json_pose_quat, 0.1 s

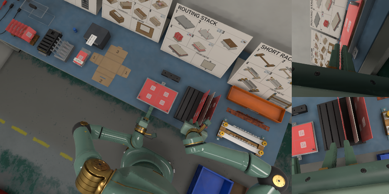R 461 -33 171, 54 3 -84, 5 -100 0, 17. L 438 192 40, 100 5 -6, -6 0 -100, 6. Base. Camera 290 151 1101, 18 9 -98, 48 -87 0
{"right": {"position": [0.461, -0.033, 0.171], "rotation": [0.008, -0.960, -0.022, -0.279], "gripper": 0.017}, "left": {"position": [0.438, 0.192, 0.040], "rotation": [0.498, -0.525, 0.504, -0.472], "gripper": 0.006}, "base": [0.000, 0.000, 0.000]}

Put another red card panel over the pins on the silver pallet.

{"right": {"position": [0.463, -0.046, 0.170], "rotation": [0.005, -0.961, -0.021, -0.276]}, "left": {"rotation": [0.499, -0.525, 0.503, -0.473], "gripper": 0.008}}
